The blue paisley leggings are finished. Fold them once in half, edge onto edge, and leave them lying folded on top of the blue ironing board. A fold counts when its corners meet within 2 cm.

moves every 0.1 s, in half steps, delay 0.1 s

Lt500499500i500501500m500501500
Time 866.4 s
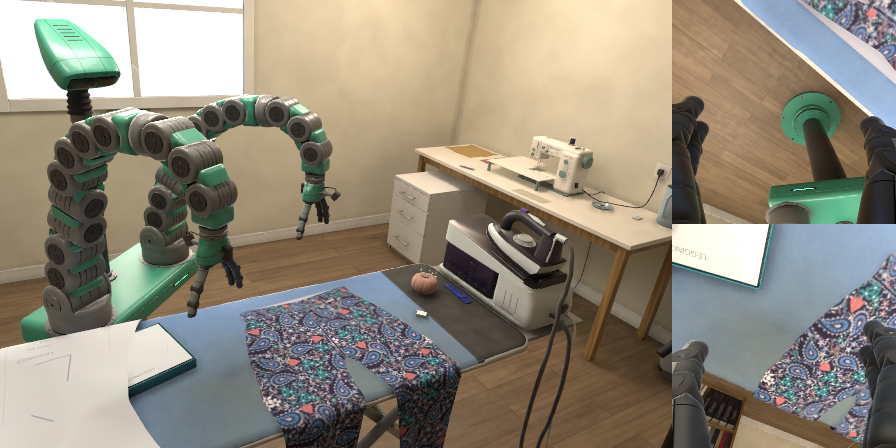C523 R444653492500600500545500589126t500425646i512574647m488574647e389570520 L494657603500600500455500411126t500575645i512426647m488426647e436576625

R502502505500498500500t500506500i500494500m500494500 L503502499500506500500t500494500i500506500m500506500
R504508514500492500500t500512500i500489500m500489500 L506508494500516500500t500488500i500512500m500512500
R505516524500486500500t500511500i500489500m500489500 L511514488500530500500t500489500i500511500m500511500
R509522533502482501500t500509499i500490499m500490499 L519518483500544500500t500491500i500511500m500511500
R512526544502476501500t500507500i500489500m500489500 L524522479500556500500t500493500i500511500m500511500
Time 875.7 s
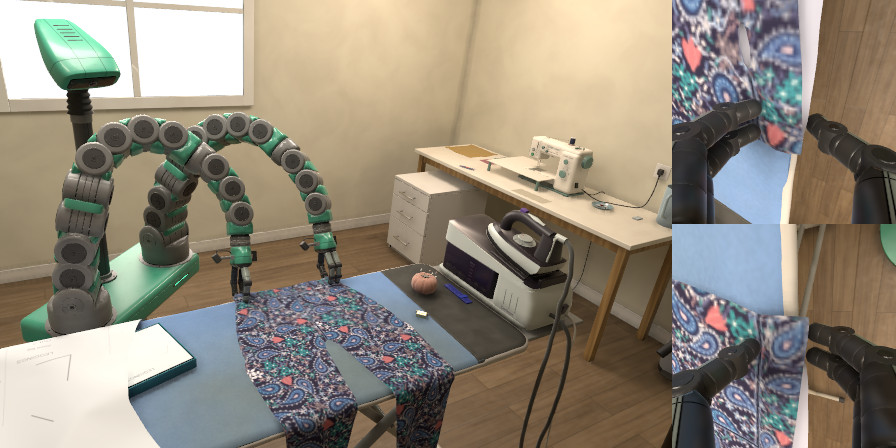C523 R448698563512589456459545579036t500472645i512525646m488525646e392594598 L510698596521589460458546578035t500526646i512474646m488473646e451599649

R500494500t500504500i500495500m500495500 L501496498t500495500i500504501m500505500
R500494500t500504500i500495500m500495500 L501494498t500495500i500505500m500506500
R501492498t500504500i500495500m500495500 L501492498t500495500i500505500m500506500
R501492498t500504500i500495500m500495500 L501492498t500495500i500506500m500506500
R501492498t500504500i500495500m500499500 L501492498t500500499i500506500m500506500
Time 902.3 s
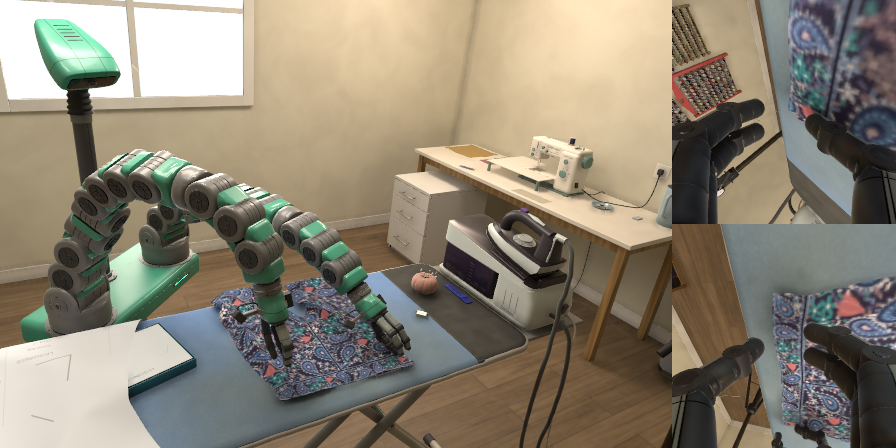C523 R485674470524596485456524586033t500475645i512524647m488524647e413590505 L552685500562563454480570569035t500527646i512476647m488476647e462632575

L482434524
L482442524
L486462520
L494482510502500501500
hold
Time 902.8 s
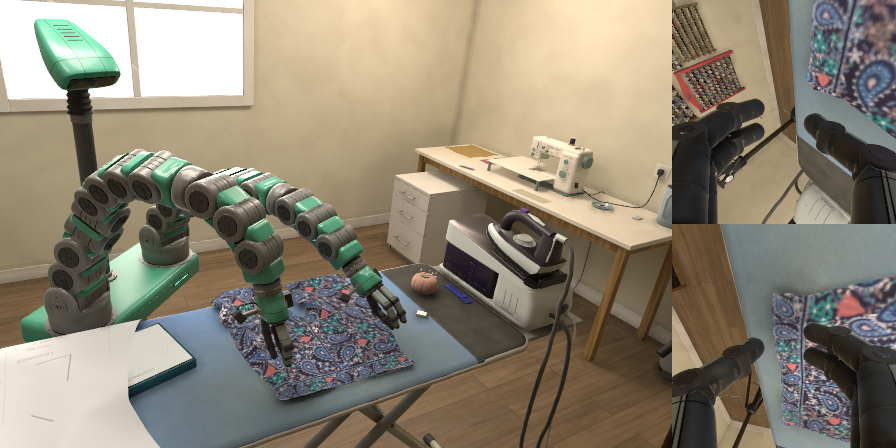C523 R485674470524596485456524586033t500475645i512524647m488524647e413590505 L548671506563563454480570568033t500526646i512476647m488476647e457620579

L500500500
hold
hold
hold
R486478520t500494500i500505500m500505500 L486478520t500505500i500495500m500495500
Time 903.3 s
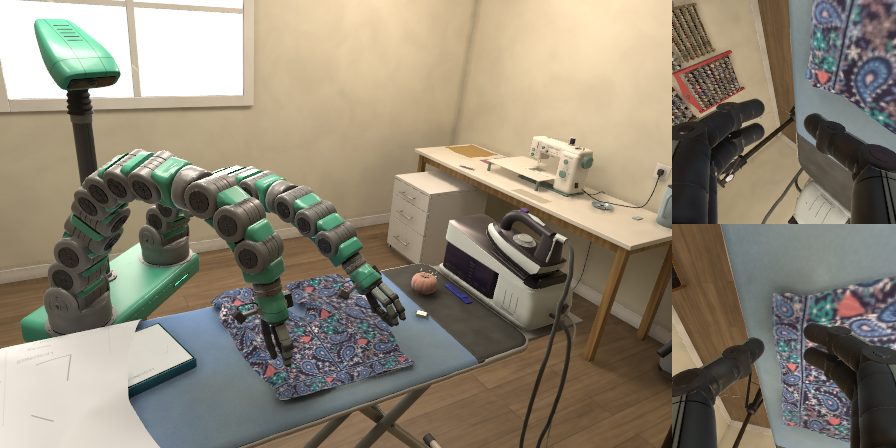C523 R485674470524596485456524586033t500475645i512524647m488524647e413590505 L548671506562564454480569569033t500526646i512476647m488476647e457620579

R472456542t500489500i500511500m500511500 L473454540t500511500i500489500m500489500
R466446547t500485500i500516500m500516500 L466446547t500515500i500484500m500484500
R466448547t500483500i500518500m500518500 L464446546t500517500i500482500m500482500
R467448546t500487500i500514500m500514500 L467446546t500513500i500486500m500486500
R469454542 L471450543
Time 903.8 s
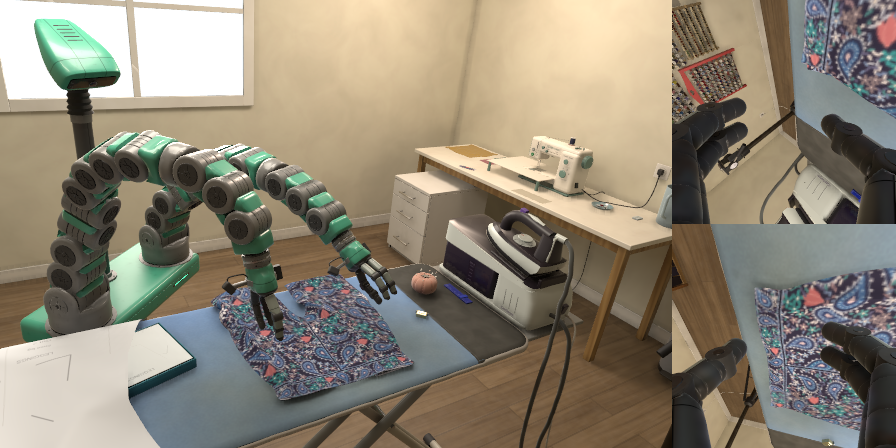C523 R476660482524596485456525586072t500455646i512544647m488544647e401579513 L540658518563563454480570569072t500545646i512456647m488456647e446603588

R482470527 L483470525
R495488509 L493490508
hold
hold
hold
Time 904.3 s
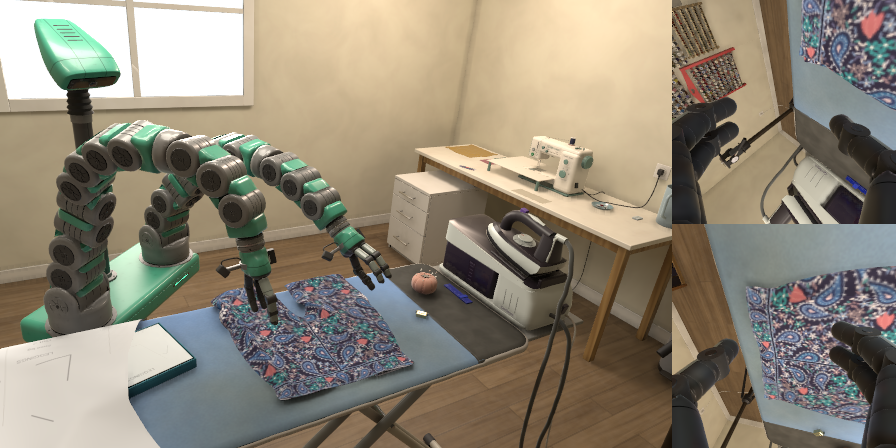C523 R474657485524596485456524586078t500452645i512547647m488548647e399577516 L537654522562563454480570569078t500548646i512453647m488453647e444599591

hold
hold
hold
hold
hold
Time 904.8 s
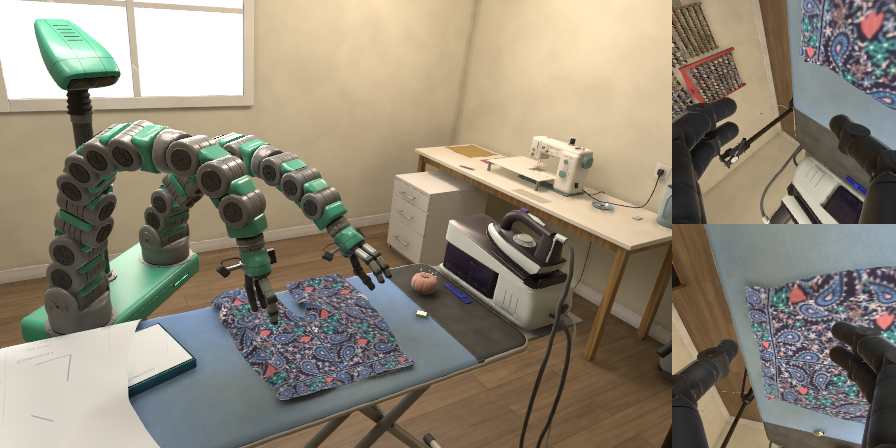C523 R474657485524596485456524586078t500452645i512547647m488548647e399577516 L537654522562563454480570569078t500548646i512453647m488453647e444599591

hold
hold
hold
hold
hold
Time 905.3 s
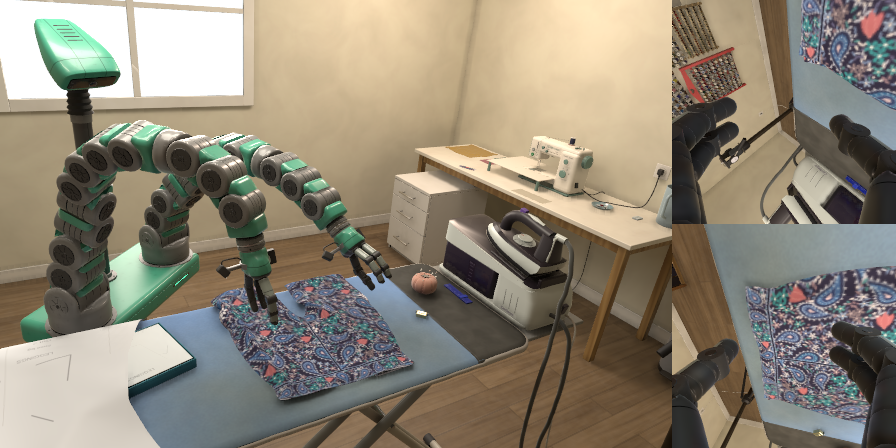C523 R474657485524596485456524586078t500452645i512547647m488548647e399577516 L537654522562563454480569569078t500548646i512453647m488453647e444599591

done
